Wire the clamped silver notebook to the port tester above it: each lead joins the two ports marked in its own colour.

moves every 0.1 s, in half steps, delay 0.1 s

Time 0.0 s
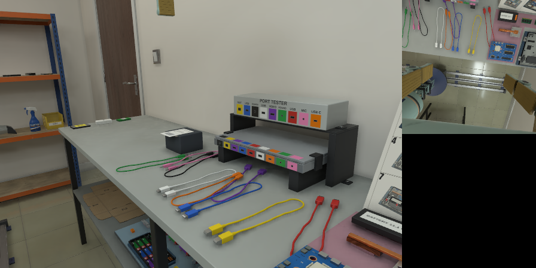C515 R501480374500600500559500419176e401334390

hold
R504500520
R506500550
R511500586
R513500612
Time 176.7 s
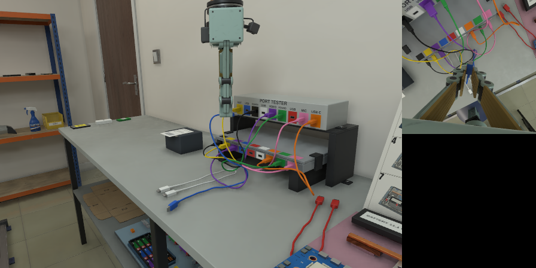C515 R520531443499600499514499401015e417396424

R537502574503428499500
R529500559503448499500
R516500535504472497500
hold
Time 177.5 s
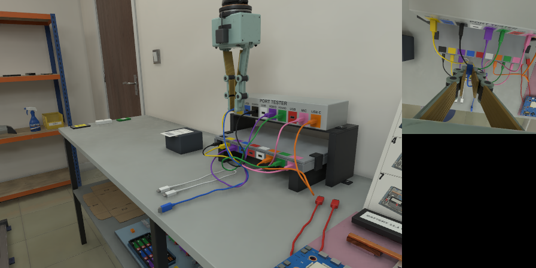C515 R527531458500600500560500420015e422401430

R488524492
R480552486
R486578488
R494588495
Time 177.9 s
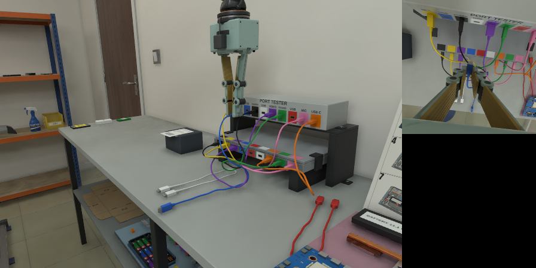C515 R525539456500600500560500420015e423402430

R498584499
R498566499
R496550498
R494540495
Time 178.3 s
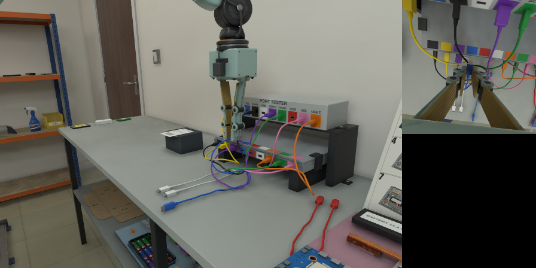C515 R524556456499600500559500420015e429408431

R493522496
hold
hold
hold
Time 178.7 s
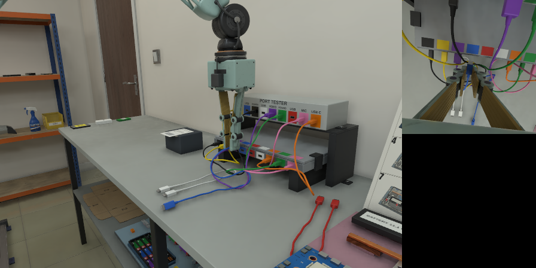C515 R523560455500600500559500420015e429408431

hold
hold
hold
hold
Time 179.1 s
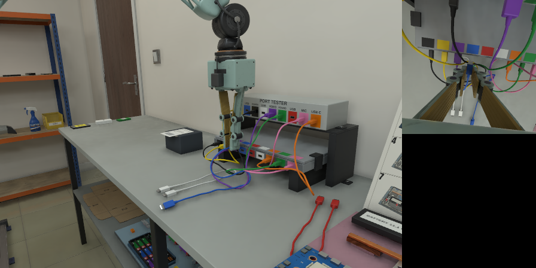C515 R523560455500600500559500420015e429408431

hold
hold
hold
hold
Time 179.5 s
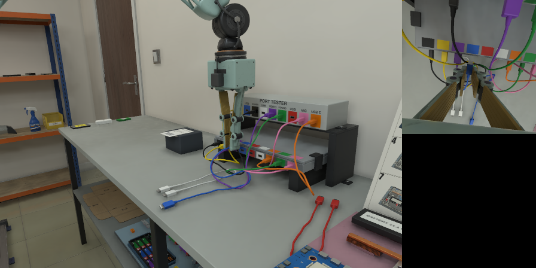C515 R523560455500600500559500420014e429408431

hold
hold
hold
hold
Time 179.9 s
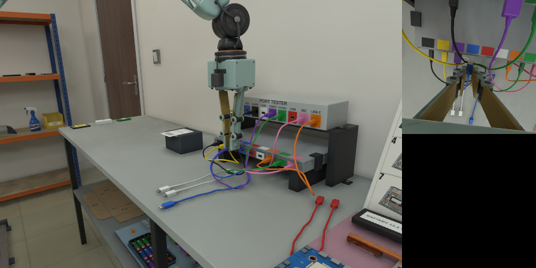C515 R523560455500600500559500420014e429408431

hold
R507500504
R514500507
R513510506
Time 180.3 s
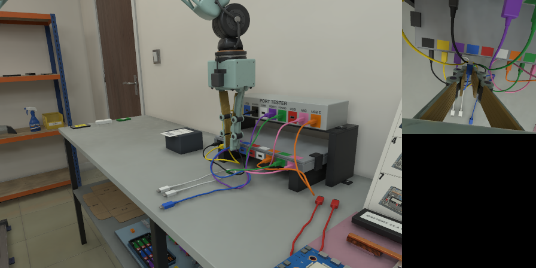C515 R525560456500600500559500420014e430409432

R505520503
R502524501
R500518500
R500510500
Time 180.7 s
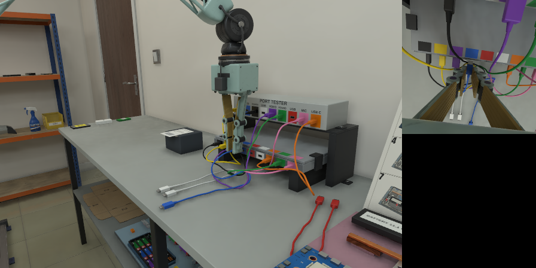C515 R525564456500600500559500420014e432411432

hold
R501500503
R503500504
R506500505
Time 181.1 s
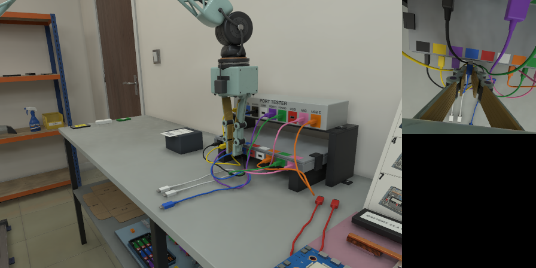C515 R525565457500600500559500420014e432412433

R508500506
hold
R504500502
R504500502
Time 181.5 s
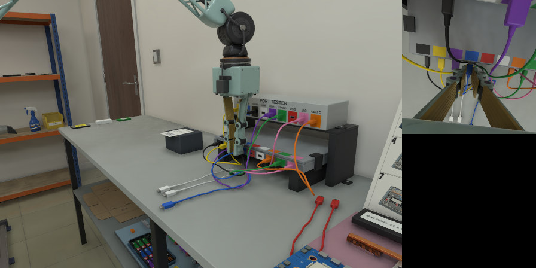C515 R526565457499600500559500420014e433412433

hold
hold
R508500506
R513500509
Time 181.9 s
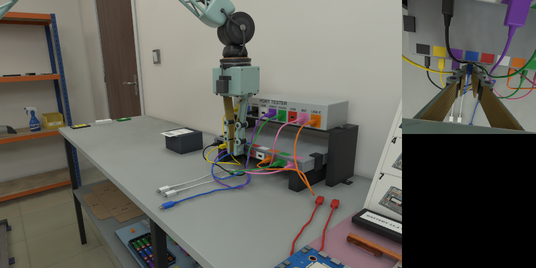C515 R526565457499600500559500420014e433413433

R517500511
R518500513
R517500511
R513502509
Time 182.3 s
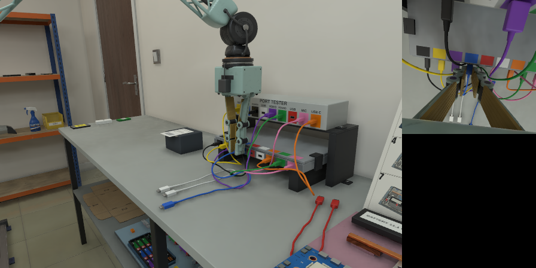C515 R527565458498600499559500420014e435415434

R507502504
R500502500
R498500499
hold
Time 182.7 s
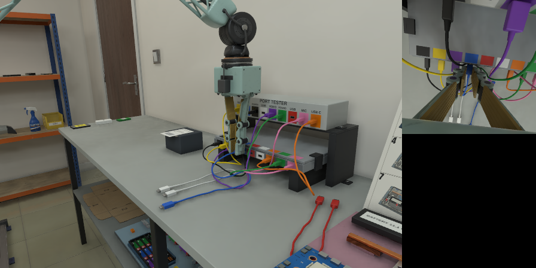C515 R527565458500600500560500420014e433413433

R500500500
hold
hold
R503500504
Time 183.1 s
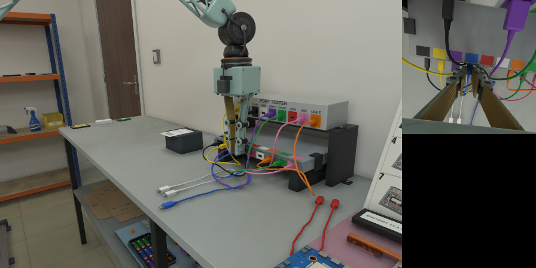C515 R527565458500600500560500420014e433413433

R508500506
R512500508
R515500510
R518502513
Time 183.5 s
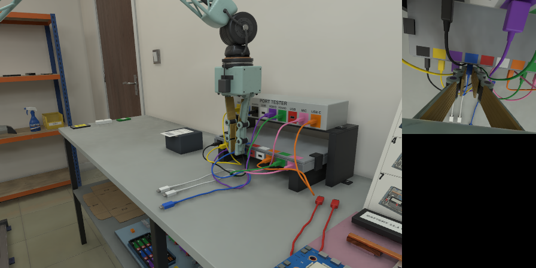C515 R527565458498600499559500420014e435414434

R521502515
hold
R517500511
R507500504
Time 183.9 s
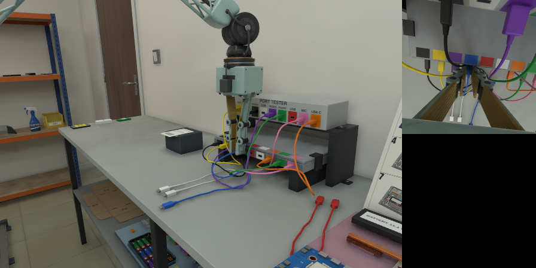C515 R528565458497600499559500419014e435415434

R497500496
R496500496
hold
hold
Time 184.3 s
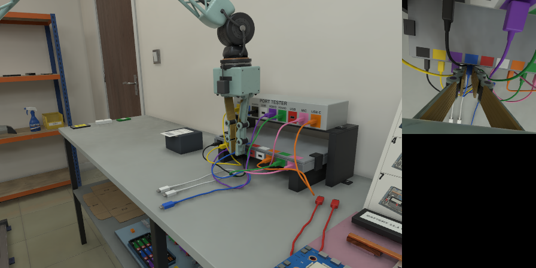C515 R528565458501600501559500419014e433413433

R496498498499500502510
R496498498500500500507
hold
hold
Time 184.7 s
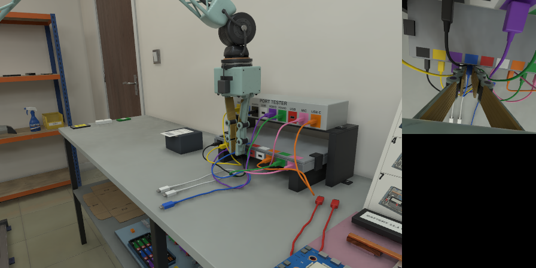C515 R527565458500600500559500419022e433413433

hold
hold
R500484500
R498456499
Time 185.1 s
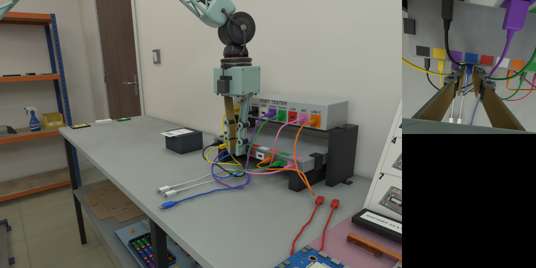C515 R527562458500600500559500419022e433412433

R495422497
R494394495
R484382487500502500500
R474388476499508502500
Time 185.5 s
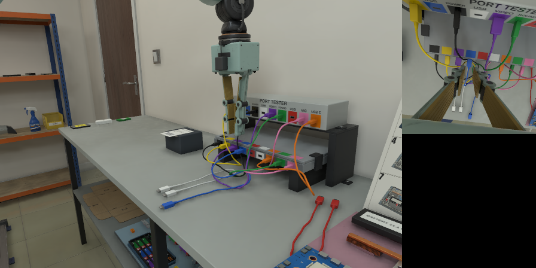C515 R525539456501600500558500419022e423403430

R462416463499530502520
R453456452501560503500
R449486445501578503500
R453500447501584503500
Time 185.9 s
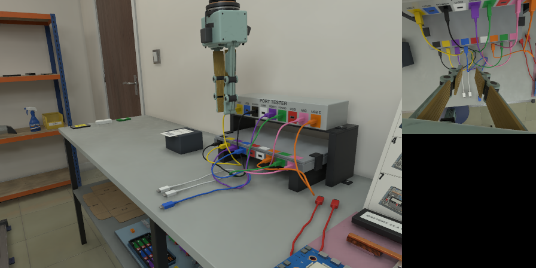C515 R516531447501600501523500403042e412393424

R453502452498584504500
R454504453498582504500
R457506456498582504500
R459510457499584502500
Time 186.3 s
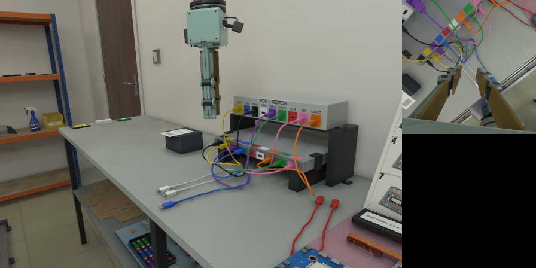C515 R505532435501600501453501412042e405387418

R462514459499584502500
R462518461499584502500
R464524464498584504500
R466528465499582502500
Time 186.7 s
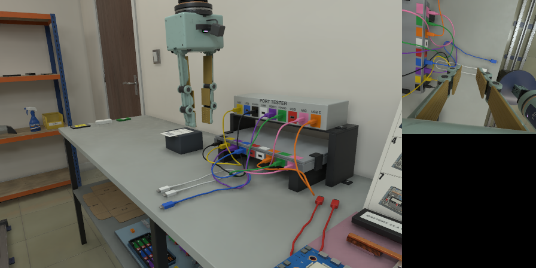C515 R498536428501600500413501451042e401384414

R468534466499582502500
R467536468499584502500
R471540468499584502500
R471546468499584502500
